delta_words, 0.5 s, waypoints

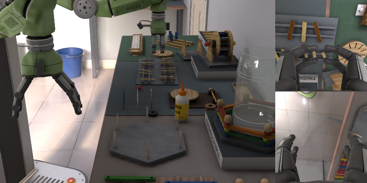R -223 374 793, 0 100 0, 99 0 11, 126, tips 18 -74 147, 18 74 147, -18 74 147, -18 -74 147. L 84 457 1534, 0 100 1, 1 -1 100, 13, tips 19 14 130, 18 -15 131, -18 -14 130, -18 14 131. Base. Camera 503, 0 39 92, 100 1 0

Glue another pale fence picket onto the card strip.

R right 0 L right 31 down 13 near 50 tipaway 0t500499500i500500500m500500500r500500500 B500500500
